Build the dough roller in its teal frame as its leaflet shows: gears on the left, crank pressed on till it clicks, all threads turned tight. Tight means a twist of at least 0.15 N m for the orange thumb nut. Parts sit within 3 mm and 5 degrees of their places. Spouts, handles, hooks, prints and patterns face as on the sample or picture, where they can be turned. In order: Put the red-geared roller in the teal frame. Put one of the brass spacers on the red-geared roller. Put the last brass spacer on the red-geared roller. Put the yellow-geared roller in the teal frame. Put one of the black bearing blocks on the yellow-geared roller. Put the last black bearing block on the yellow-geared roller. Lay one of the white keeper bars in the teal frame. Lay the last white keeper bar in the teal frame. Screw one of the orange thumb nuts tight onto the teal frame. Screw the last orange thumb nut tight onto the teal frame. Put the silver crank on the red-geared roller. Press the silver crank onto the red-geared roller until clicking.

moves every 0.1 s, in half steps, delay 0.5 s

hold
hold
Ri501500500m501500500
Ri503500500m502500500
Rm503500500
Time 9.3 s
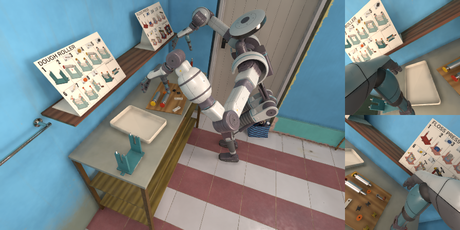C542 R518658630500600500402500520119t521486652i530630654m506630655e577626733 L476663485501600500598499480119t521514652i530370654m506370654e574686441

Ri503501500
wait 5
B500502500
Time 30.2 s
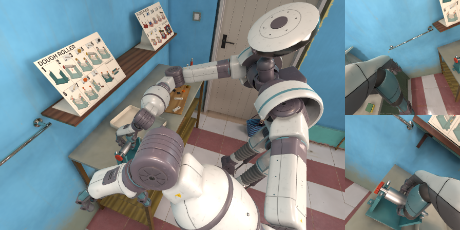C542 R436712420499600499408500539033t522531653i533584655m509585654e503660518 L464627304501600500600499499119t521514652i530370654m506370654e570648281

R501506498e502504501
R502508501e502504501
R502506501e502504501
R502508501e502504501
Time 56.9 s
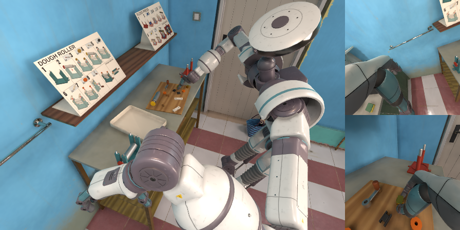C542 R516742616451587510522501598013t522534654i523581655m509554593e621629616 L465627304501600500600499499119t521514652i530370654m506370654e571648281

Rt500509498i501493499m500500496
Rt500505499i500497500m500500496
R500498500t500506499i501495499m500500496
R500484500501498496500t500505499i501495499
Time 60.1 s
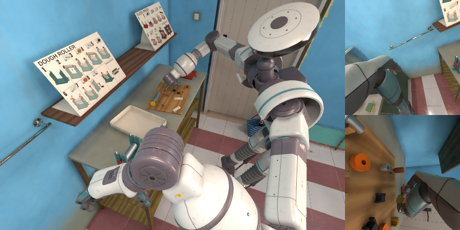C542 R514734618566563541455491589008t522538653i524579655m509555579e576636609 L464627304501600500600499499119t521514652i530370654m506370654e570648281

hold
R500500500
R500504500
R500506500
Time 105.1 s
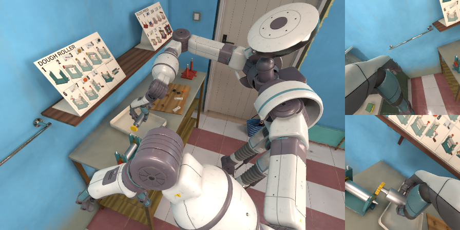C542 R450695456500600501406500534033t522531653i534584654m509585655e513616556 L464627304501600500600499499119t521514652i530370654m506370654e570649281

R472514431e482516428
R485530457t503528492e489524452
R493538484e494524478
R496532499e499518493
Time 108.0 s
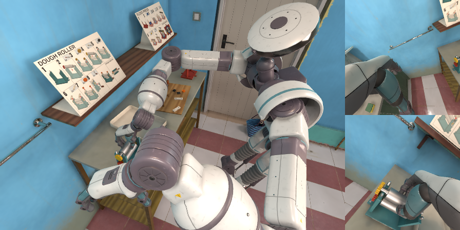C542 R436711420500600501408500538033t522531653i534584654m509585655e498627514 L464627304501600500600499499119t521514652i530370654m506370654e570648281

R500506500e500500496
R500506500e499502497
R500506500e499504497
R500506500e499504497
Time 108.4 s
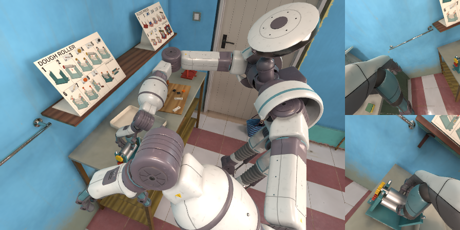C542 R436713420500600501408500538033t522531653i534584654m509585655e498629514 L464627304501600500600499499119t521514652i530370654m506370654e570648281

R500500500e500502500
R502500501e500502500
hold
hold
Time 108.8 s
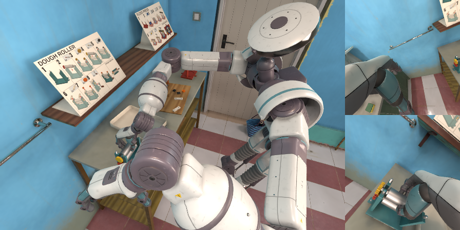C542 R436715420500600501408500538033t522531653i534584654m509585655e498629514 L464627304501600500600499499119t521514652i530370654m506370654e570648281

R500502500500502500500t502521494i498490497m499489496
Rt501507499i499496499m500496499
Rt500499500i500501500m500501500
hold
R500502500500498500500i500501500m500501500
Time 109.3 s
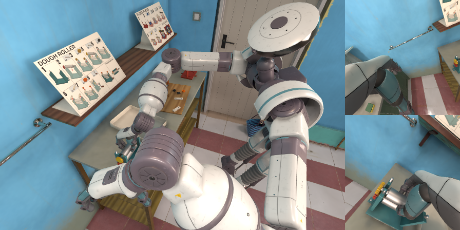C542 R436716420500600501408500538033t522531653i534584654m509585655e498630514 L464627304501600500600499499119t521514652i530370654m506370654e570648281

Rt501500500i500501500m500501500
Rt500498500i500503500m500503500
R500500500t500493500i500507500m500507500
Rt500493500m500506500
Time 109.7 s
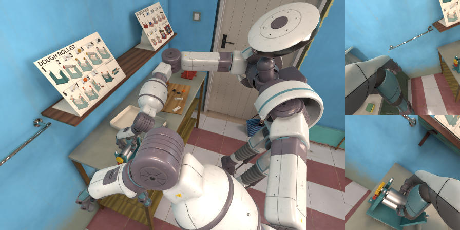C542 R436716420500600501408500539036t522529653i534585654m509586655e498630513 L464627304501600500600499499119t521514652i530370654m506370654e570648281

Rt500496500i500503500m500503500
R500496500
R500484500t500501500
R500468500
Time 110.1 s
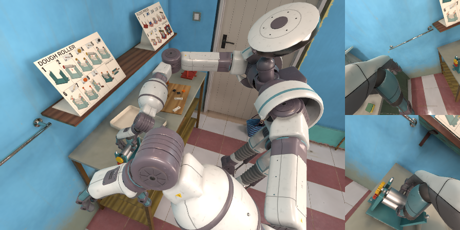C542 R436716420500600501408500538039t522528653i534588654m509588655e498630514 L464627304501600500600499499119t521514652i530370654m506370654e570648281

R500450500e500468504
R502438501e500460504
R502436501e501462507
R500446500e502470505
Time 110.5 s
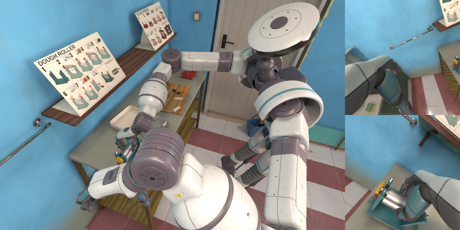C542 R436716420500600501408500538049t522523653i534592655m509593655e498630514 L464627304501600500600499499119t521514652i530370654m506370654e570648281

R498458499
R498470499
R500488500
R500494500
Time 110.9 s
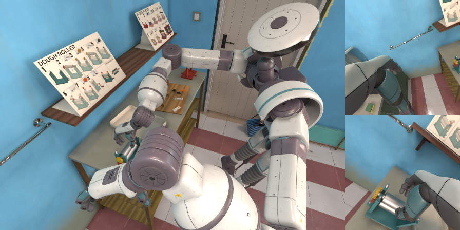C542 R436705420500600501408500538048t522524653i534592654m509592655e498624515 L464627304501600500600499499119t521514652i530370654m506370654e570648281

hold
hold
hold
Rt499496501i499506502m499495497
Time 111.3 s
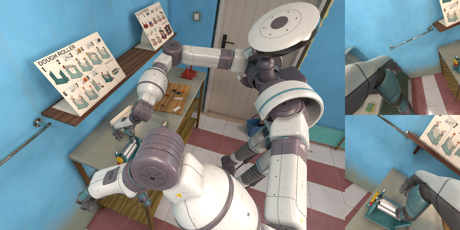C542 R436697420500600501408500538048t522524653i534592654m509592655e498620516 L464627304501600500600499499119t521514652i530370654m506370654e570648281

Rt499485502i495518503m498479484
Rt499473501i494529501m498464460
Rt501471499i491529497m500469449
Rt501476496i493520495m501484457
Ri494509497m501497481
Rt500494498m501498492
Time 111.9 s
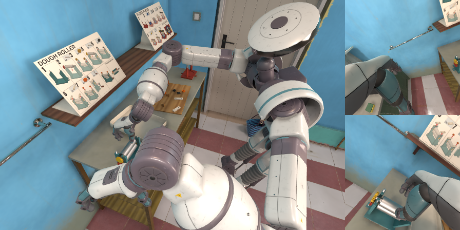C542 R436697420500600501408500538051t521522654i533596656m509590653e498619516 L464627304501600500600499499119t521514652i530370654m506370654e570648281

Rm500500496
R500500504t499506501i499499500
R510500523t500510501i500496501
R519500549500502500500t500513501i500492502m500500499
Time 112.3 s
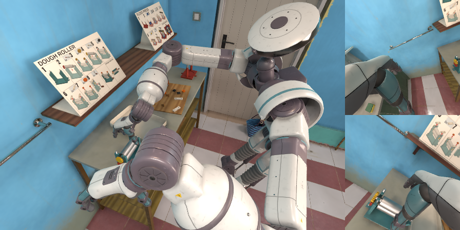C542 R436697420500600501408500538080t522490653i524626654m508555599e498619516 L464627304501600500600499499119t521514652i530370654m506370654e570648281

R531500577t500512500i500490501e518488574
R538500597500502500500t500511500i500489501e527486595
R543500608500502500500t500511500i500489500e534490604
R544502610t500510499i500490500e540496604
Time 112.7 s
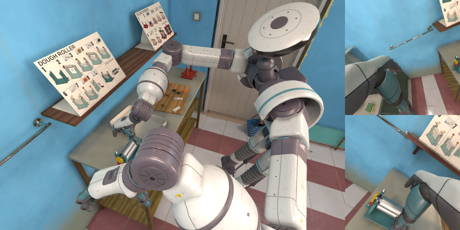C542 R436697420500600501408500538082t521489652i522628653m508555594e498619516 L464627304501600500600499499119t521514652i530370654m506370654e570648281

R543506608501502498500t501510493i500489499e544498604
R541510607t502512485i500489493e549500599
R541516607501504498500t502511482i501489488e553504599
R538514608i502490484e559504595
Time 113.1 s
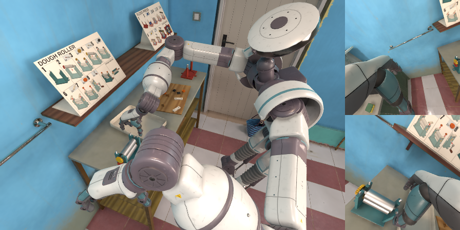C542 R443697437499600501408499540060t522504653i522616655m508555593e502618531 L464627304501600500600499499119t521514652i530370654m506370654e570648281

R538520608t501505494i503491487e564508593
R538522608501502498500t500506498i502491492e568508588
R539524606t500506498i500499501m500500499e572510585
R537522606500504500500t500498499i500502499m500499500e577510583
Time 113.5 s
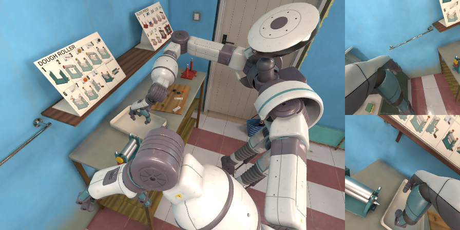C542 R452698460499600501409499541038t523519643i522601651m508554593e511617553 L464627304501600500600499499119t521514652i530370654m506370654e570649281

R537522607t500499500i500500499m500499500e584510581
R537520607t500501501i500499498m500500501e590510577
R540524609501502498500t500503500i500497499e594514572
R539522606t500503499i500496499m500501499e598514567
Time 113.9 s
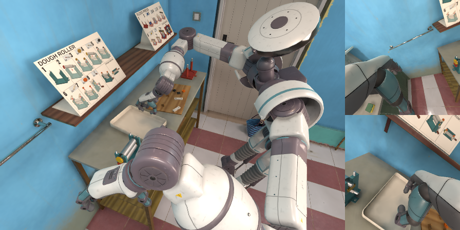C542 R460702483500600501409499542024t524527634i525589636m508554593e524619573 L464627304501600500600499499119t521514652i530370654m506370654e571648281

R539522606500504500500t501509497i502490496m500500496e602514563
R539522606t500499500i500499500m500500499e606514558
R539522606500502500500t500504499i500496499m500500499e610514553
R538522608500502500500t499496501i499504502m500500502e609516544
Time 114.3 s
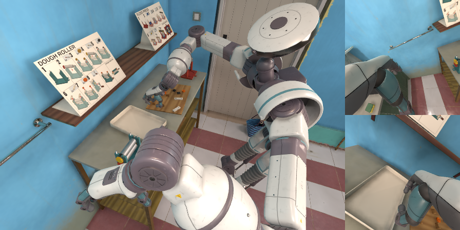C542 R468707505499600500410499544024t524528634i525589635m508554593e542621590 L464627304501600500600499499119t521514652i530370654m506370654e570649281

R538520608t500498501e612514538
R537520607500502500500
R539522606500504500500m500500501
R539522606
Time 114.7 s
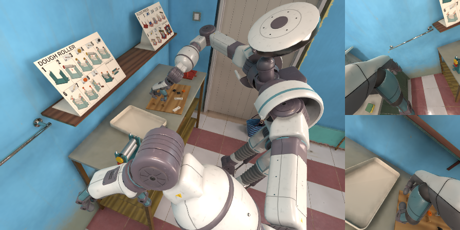C542 R476712528500600500411499545016t524532632i526584634m508554591e563624604 L464627304501600500600499499119t521514652i530370654m506370654e571648281

R538522608
R538522608500502500500
R539522606
R539522606500504500500
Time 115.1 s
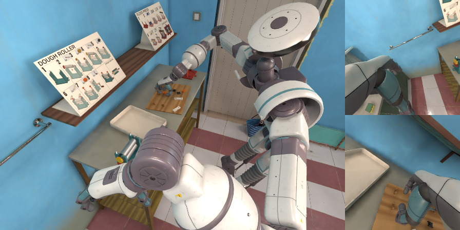C542 R484716550500600500411500546020t524530633i525586635m508554592e587627612 L464627304501600500600499499119t521514652i530370654m506370654e570648281

R537520606e581508496
R537524606e574512493
R533532595500502500500
R528542580
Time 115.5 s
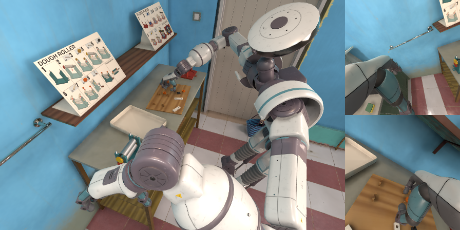C542 R492721573500600500412500548020t524530633i525586635m508554593e609630616 L464627304501600500600499499119t521514652i530370654m506370654e570648281

R520556553
R510558530502502501500
R503552510
R499542502
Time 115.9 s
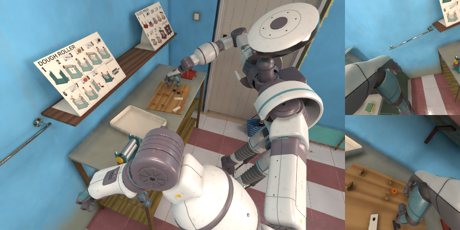C542 R500726595500600500413500549020t524530633i525586635m508554593e625631616 L464627304501600500600499499119t521514652i530370654m506370654e570649281

R500524500
R502508501
hold
hold
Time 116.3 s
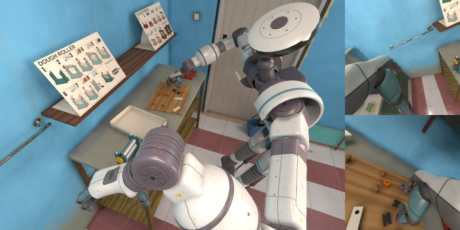C542 R504737605500600500414500550020t524530633i525586635m508554593e628631615 L464627304501600500600499499119t521514652i530370654m506370654e570648281

R500506500t500502500i500499500
R500512500t500505500i501495500
R502516501
R500514500i501495500
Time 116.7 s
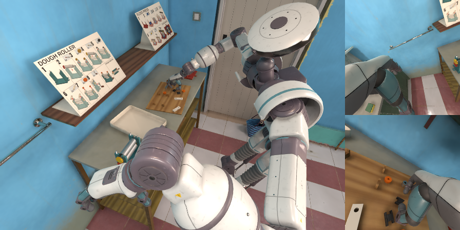C542 R504741605500600500414500550020t524530633i525586635m508554593e625631616 L464627304501600500600499499119t521514652i530370654m506370654e570648281

R501512498t500502500i500496500
R501508498i500496501
Rt500502500i500496501
Rt500503500i501495500
